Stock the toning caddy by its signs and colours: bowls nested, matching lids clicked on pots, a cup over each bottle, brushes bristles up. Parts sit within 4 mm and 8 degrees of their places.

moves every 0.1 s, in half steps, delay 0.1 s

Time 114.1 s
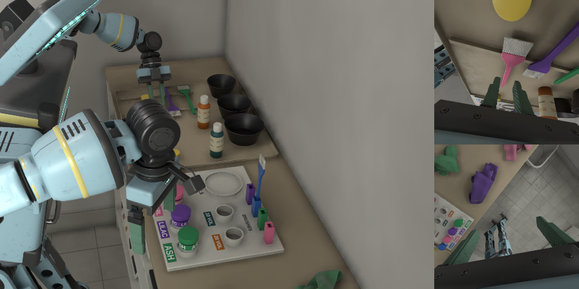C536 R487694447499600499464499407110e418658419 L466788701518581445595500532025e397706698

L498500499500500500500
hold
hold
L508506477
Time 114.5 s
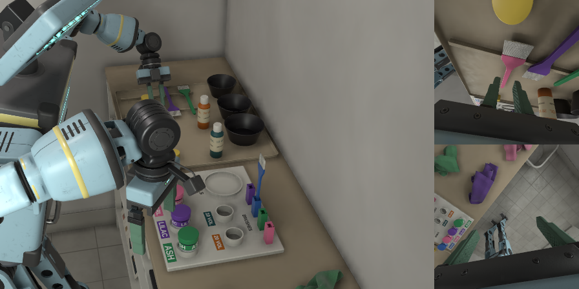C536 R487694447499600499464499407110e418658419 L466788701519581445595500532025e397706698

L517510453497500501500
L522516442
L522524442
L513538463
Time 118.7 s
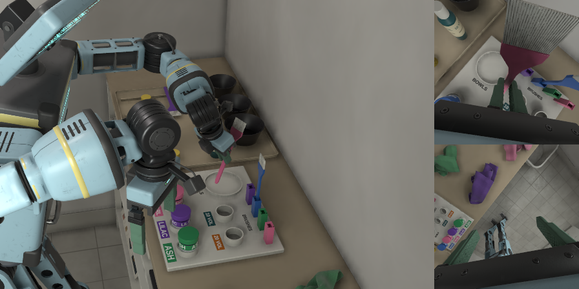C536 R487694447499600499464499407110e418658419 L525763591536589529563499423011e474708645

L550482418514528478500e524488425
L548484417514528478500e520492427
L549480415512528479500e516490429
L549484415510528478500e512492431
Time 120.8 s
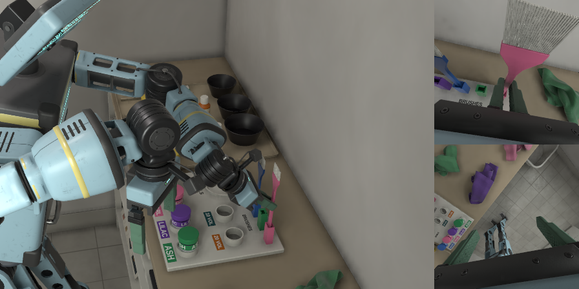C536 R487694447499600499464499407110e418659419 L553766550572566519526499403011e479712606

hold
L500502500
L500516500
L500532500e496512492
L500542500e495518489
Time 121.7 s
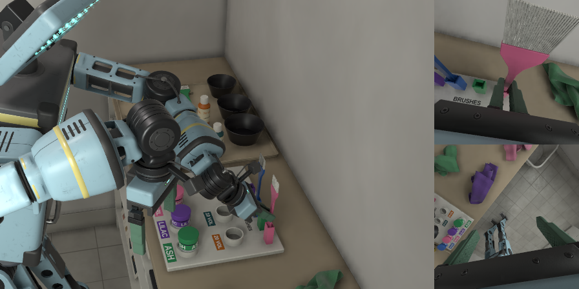C536 R487694447499600499464499407110e418658419 L553777550572567519526499404011e477717604

hold
L500502500
hold
L500502500500500500514
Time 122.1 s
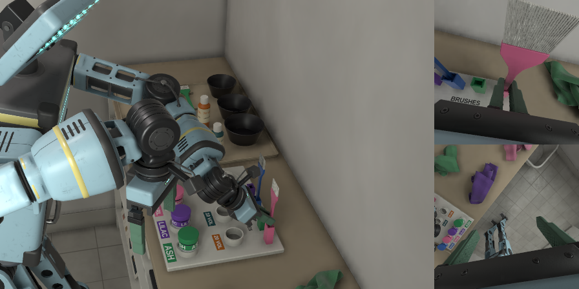C536 R487694447499600499464499407110e418658419 L553779550572566519526499403011e477719604

hold
L500500500
hold
L496496499
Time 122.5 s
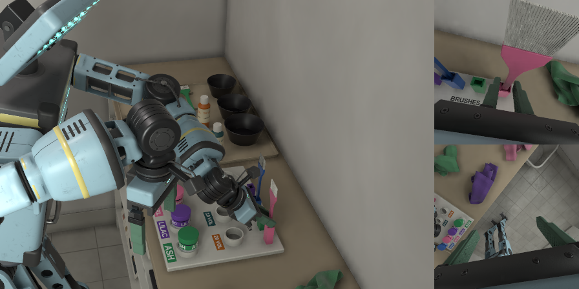C536 R487694447499600499464499407110e418658419 L553779550572566519526499403025e477719604

L479480496
L459462492
L450454507498504506500
L448458531497510512500
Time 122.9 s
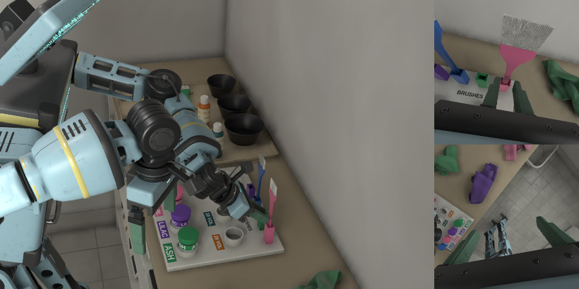C536 R487694447499600499464499407110e418658419 L547774549572567518525499403025e478716606

L453476560497518519500e503464603
L457498582497524527500e492472620
L461508592497526529500e483480623
L461510592497526529500e473484617
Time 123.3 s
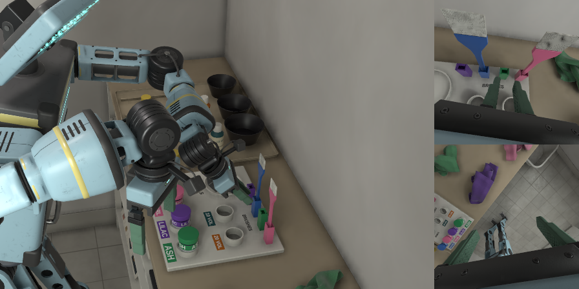C536 R487694447499600500464499407110e418658419 L537770563563578507512499401025e478710627

L458510592499526531500e467486608
L461506592502526530500e462484597
L460510593503526531500e458486588
L458508595503526531500e456486581
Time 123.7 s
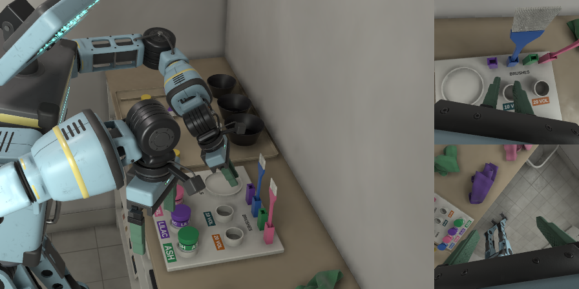C536 R487694447499600500464499407110e418658419 L528772583545589496492499400025e471706650

L457506594504526529500e455486571
L456508595507526529500e456490562
L458504595507526529500e457490553
L457504597510526528500e462492547
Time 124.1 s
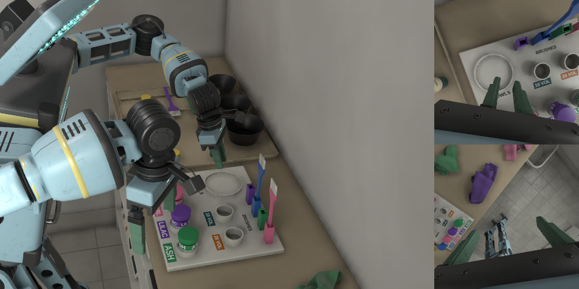C536 R487694447499600500464499407110e418658419 L518773606520598493471499404025e459703669

L460504596511526527500e465492539
L459508598513526528500e468496534
L459502598514526526500e468492529
L457504597515526524500e472494524
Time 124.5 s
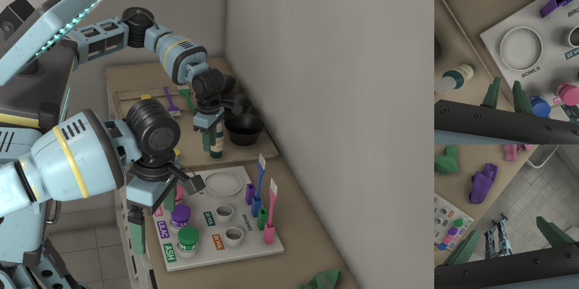C536 R487694447499600499464499407110e418659419 L510774624502600498455499411025e453702675

L461500599516526523500e473494523
L460504600518526524500e475496519
L460504600519526525500e475496519
L462500600519526522500e477494516
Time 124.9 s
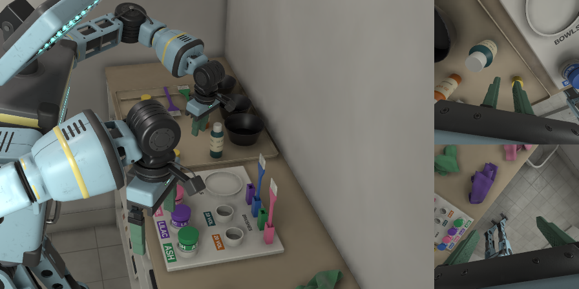C536 R487694447499600499464499407110e418658419 L501774646485598511438500421025e447701680

L461502602522526522500
L461500602523526520500
L462502600523526520500
L464500601522526517500
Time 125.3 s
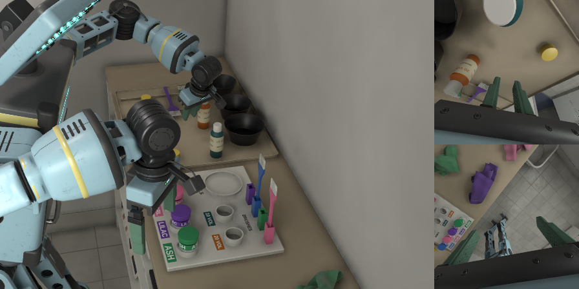C536 R487694447499600499464499407110e418658419 L492774668474592530424500435025e442700684

L466500602523526516500e468496519
L464500601526528515500e469494518
L467498600527528513500
L467498600526526512500
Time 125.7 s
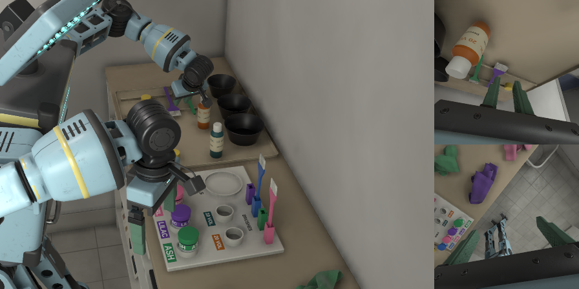C536 R487694447499600499464499407110e418658419 L484774690472581551412500452025e435700688

L466500602526524512500
L469506597527524511500
L476532580524522507500
L481562562518518505500
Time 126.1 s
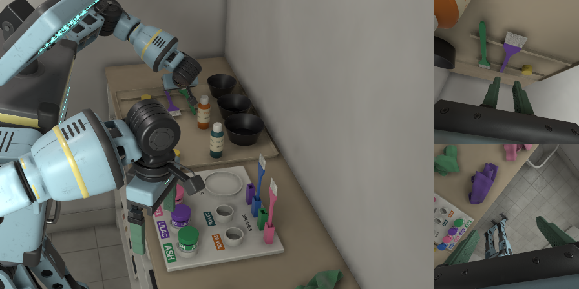C536 R487694447499600499464499407110e418658419 L477777713478566571405500470025e425703693

L489568534511510502500e504532498
L499558509e511534495
L501534498e508522496
hold
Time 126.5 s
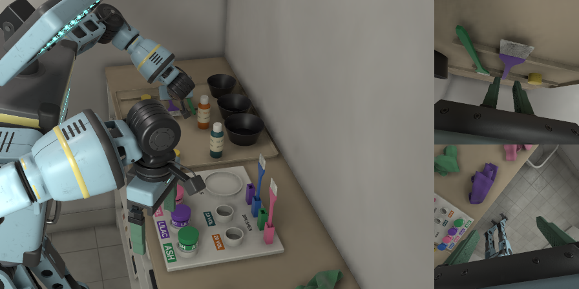C536 R487694447499600499464499407110e418659419 L476789718480563575403500475025e426708692

hold
L500502500
hold
L501502503
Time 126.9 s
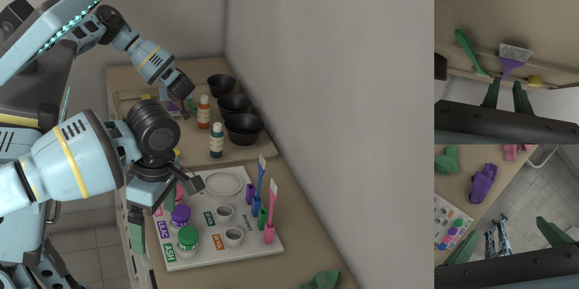C536 R487694447499600499464499407110e418658419 L476789718480563575403501475025e426709692

L494504520
L489508541
L486514558499498502500
L488520562
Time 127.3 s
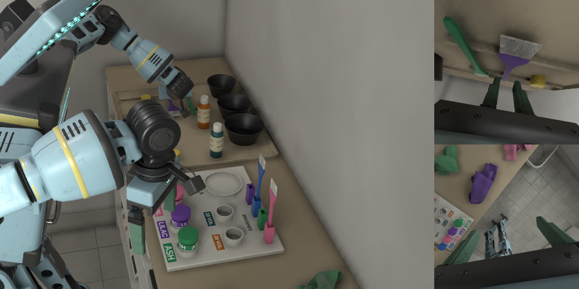C536 R487694447499600499464499407110e418658419 L474790724480563575403500474025e425709693

L492532541
L498542513
L501532498
L501518498
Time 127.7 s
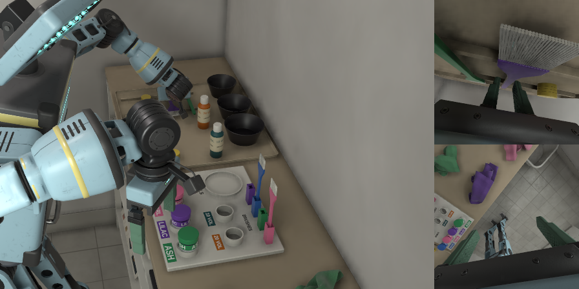C536 R487694447499600499464499407110e418658419 L473797731479563575404499474025e425712692

hold
L498506499498500499500
L499506502498500499482
hold
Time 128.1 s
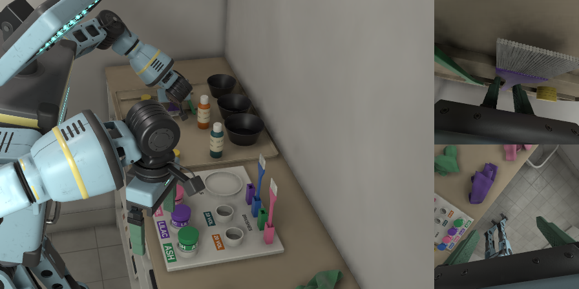C536 R487694447499600500464499407110e418658419 L473798730479563575404500473025e426713692

L500506500
hold
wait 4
L501476498
L502446497
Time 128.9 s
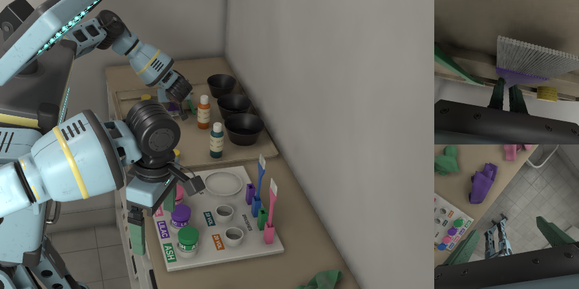C536 R487694447499600499464499407110e418658419 L473798730479563575404500474011e426713692

L505416489496496499500
L506408473491490499500e476464511
L517430449484482494500
L527462427478476493500
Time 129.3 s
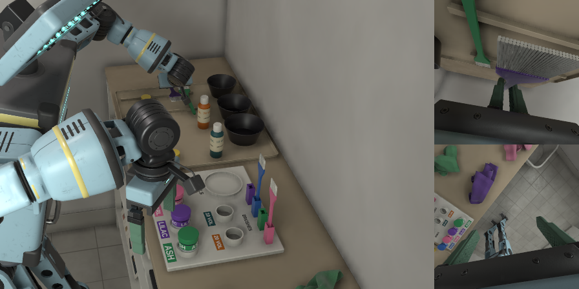C536 R487694447499600499464499407110e418659419 L474781726477567571405500469011e420707694

L533480414477474492500
L533484414476472489500
L532486416474472488500
L533486414476474486500
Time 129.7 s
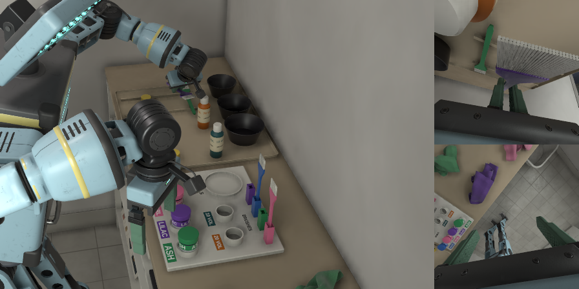C536 R487694447499600499464499407110e418659419 L481776708471580552413500451011e426705693

L533488414478474486500e528490487
L534486412478472486500e525488488
L537484416478472483500
L537486416479472481500
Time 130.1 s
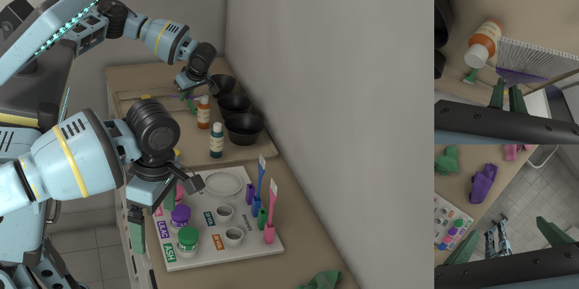C536 R487694447499600499464499407110e418658419 L489773689472590532425500434011e431703690

L538484415482474481500
L538484415482474481500
L538484415483472479500
L539484416484472477500e512492493
